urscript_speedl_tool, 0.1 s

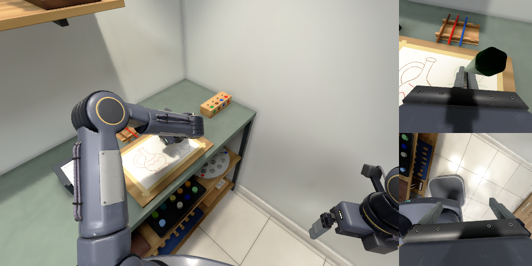R 320 463 127, 0 100 0, 98 0 -20, 110. L -162 588 573, -64 63 44, 56 0 83, 6. Base. Camera 628, 0 71 71, 100 0 0

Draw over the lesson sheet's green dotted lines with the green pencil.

speedl(in_tool([0.000, 0.000, 0.000, 0.00, 0.00, 0.00]), a=5) # right
rq_move(0) # right
speedl(in_tool([-0.014, -0.001, -0.017, 0.00, 0.00, 0.00]), a=5) # left
rq_move(255) # left
set_base([0.000, 0.000, 0.00])
